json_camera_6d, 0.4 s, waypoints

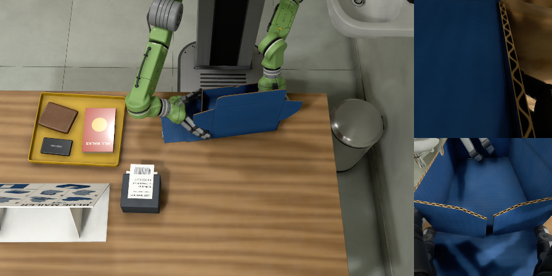R -7 -86 1729, 85 9 51, 14 91 -39, 126, tips 19 -79 144, 18 94 134, -18 82 143, -18 -78 146. L 229 -90 1757, 5 83 55, 99 -13 10, 4, tips 19 14 130, 18 -6 129, -18 -7 129, -18 14 130. Base. Camera 2399, 4 -40 -92
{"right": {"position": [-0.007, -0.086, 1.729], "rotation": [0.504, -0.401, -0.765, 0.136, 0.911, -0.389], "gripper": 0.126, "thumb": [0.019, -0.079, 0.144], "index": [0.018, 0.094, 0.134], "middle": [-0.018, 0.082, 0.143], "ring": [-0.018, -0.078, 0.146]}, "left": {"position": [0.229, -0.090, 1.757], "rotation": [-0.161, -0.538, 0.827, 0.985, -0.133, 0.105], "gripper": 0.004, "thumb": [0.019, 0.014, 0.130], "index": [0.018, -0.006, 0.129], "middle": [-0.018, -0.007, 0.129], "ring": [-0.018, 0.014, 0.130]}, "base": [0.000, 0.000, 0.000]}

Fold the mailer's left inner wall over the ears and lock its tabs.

{"right": {"position": [-0.005, -0.084, 1.730], "rotation": [0.503, -0.404, -0.764, 0.145, 0.911, -0.386], "gripper": 0.126, "thumb": [0.019, -0.082, 0.142], "index": [0.018, 0.098, 0.132], "middle": [-0.018, 0.085, 0.141], "ring": [-0.018, -0.081, 0.144]}, "left": {"position": [0.231, -0.090, 1.757], "rotation": [-0.160, -0.500, 0.851, 0.985, -0.137, 0.104], "gripper": 0.009, "thumb": [0.019, 0.017, 0.130], "index": [0.018, -0.009, 0.129], "middle": [-0.018, -0.009, 0.129], "ring": [-0.018, 0.017, 0.130]}, "base": [0.000, 0.000, 0.000]}
